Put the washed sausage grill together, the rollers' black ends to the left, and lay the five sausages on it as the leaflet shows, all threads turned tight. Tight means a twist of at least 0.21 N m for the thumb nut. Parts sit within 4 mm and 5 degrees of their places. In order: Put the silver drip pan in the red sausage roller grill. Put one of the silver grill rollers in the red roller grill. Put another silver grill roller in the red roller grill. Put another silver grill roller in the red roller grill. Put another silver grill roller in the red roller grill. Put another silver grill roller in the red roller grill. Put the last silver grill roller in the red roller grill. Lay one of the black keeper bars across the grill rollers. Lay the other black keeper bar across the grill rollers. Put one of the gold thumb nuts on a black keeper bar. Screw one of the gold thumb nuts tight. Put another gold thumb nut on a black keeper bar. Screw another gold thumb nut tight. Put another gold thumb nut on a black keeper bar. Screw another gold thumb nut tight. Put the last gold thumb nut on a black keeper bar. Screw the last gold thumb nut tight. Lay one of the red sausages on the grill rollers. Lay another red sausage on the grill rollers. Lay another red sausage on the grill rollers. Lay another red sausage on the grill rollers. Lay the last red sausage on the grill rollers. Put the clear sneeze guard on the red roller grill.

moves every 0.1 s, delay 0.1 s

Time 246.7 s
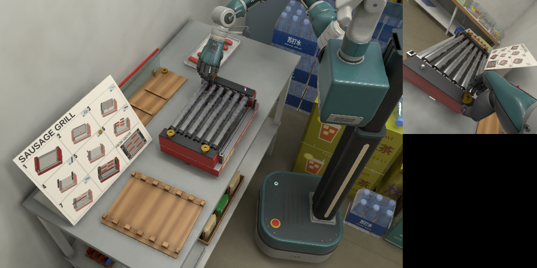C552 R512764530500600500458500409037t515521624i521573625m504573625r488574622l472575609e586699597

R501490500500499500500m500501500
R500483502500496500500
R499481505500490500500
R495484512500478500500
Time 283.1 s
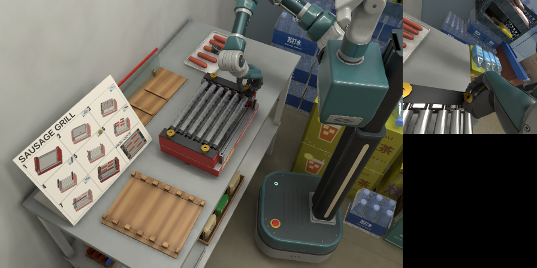C552 R542764515500600500584500554019t513529624i521564626m504562625r488558621l472560609e550682565

R501499499499559500500
R501499499499559500500e533505535
R501500499499559500500t505526490e539510538
R501499499500559500500t505525491i499484495m501493498e544515539
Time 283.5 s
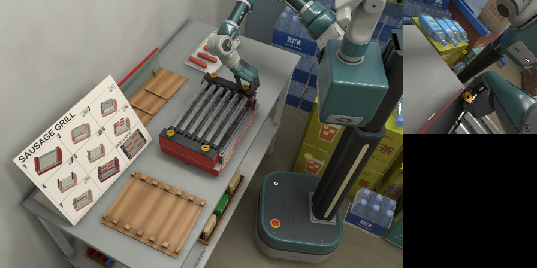C552 R542764515500600500597500475018t514530624i522564626m504562625r488557621l472560609e560685578

R501499499500558500500t505524492m501494498e548519538
R501500499500548501500t505523492i498485495e543518530
R501500499499535501500t507521493
R501499499500519500500t510520493i498486495
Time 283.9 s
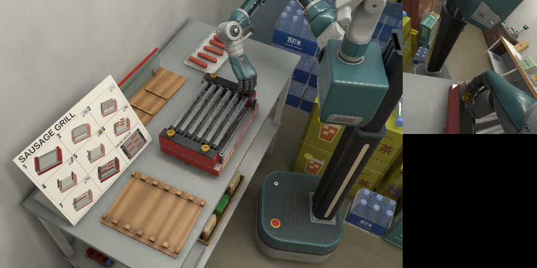C552 R542764515500600500547500411018t510531623i522564626m504563625r488557621l472560609e580692593

R501499499500508500500t511519494
hold
R501499499t512519494
hold
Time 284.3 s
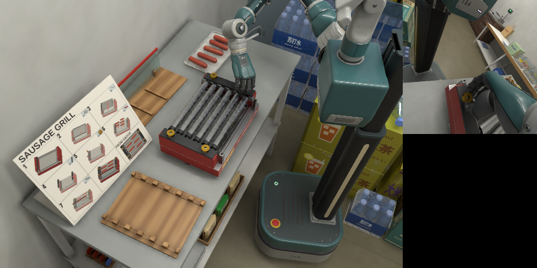C552 R542764514500600500536500407017t510530623i522564625m504562625r488557621l472560609e581692594

R501499499500505500500
R501499499500514500500t512520494e514509508
R501499500500522501500
R501500500500525500500t513520493m500495498
